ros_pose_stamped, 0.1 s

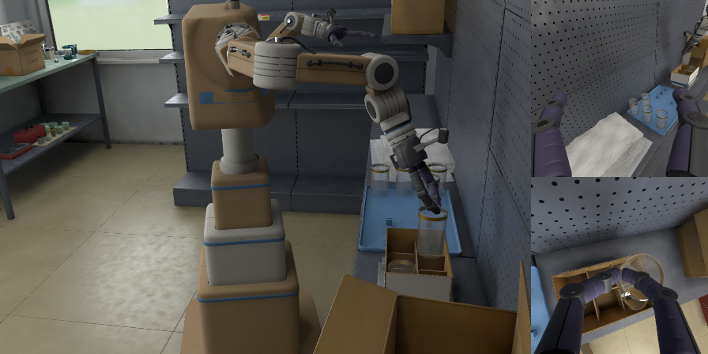R 405 -652 222, 36 -41 -84, -54 -82 17, 0, tips 0 -5 145, 0 8 146. L 420 203 425, 54 -83 -13, -84 -53 -11, 126, tips 0 75 146, 0 -74 147. Base. Camera 30 -1646 723, 3 92 -38, 100 -5 -5
right_pose: {position: {x: 0.4050, y: -0.6524, z: 0.2219}, orientation: {x: 0.925, y: -0.252, z: 0.239, w: 0.157}}
right_gripper: {position: 0.0000}
right_thumb: {thumb_x: 0.0000, thumb_y: -0.0053, thumb_z: 0.1449}
right_index: {index_x: 0.0000, index_y: 0.0076, index_z: 0.1456}
left_pose: {position: {x: 0.4199, y: 0.2034, z: 0.4251}, orientation: {x: 0.642, y: -0.394, z: 0.594, w: 0.282}}
left_gripper: {position: 0.1261}
left_thumb: {thumb_x: 0.0000, thumb_y: 0.0746, thumb_z: 0.1460}
left_index: {index_x: 0.0000, index_y: -0.0741, index_z: 0.1465}
base: {forward: 0.0000, left: 0.0000, turn_left: 0.000}

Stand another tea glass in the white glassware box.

right_pose: {position: {x: 0.4056, y: -0.6756, z: 0.2230}, orientation: {x: 0.918, y: -0.267, z: 0.241, w: 0.167}}
right_thumb: {thumb_x: 0.0000, thumb_y: 0.0158, thumb_z: 0.1327}
right_index: {index_x: 0.0000, index_y: -0.0227, index_z: 0.1264}
left_pose: {position: {x: 0.4201, y: 0.2032, z: 0.4252}, orientation: {x: 0.641, y: -0.394, z: 0.595, w: 0.283}}
base: {forward: 0.0002, left: -0.0001, turn_left: 0.000}
